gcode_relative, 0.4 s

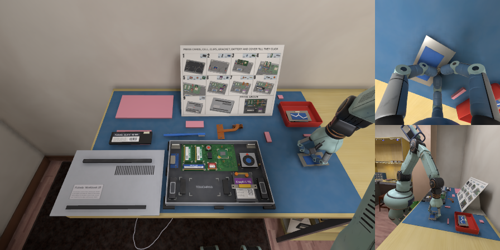R 401 -272 10, 1 0 -100, 100 7 0, 10, tips 0 -9 131, 13 8 132, -13 8 132. Base. Head 0 52. Camera 49 210 648, 62 0 -79, 0 -100 0

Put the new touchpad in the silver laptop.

G91 G1 X-0.3 Y-0.1 Z7.1 A0.0 B0.0 C0.0 S0.0
M100 (thumb) 0.0 9.6 -8.0
M100 (index) -15.8 -8.4 -11.6
M100 (middle) 15.8 -9.1 -12.5
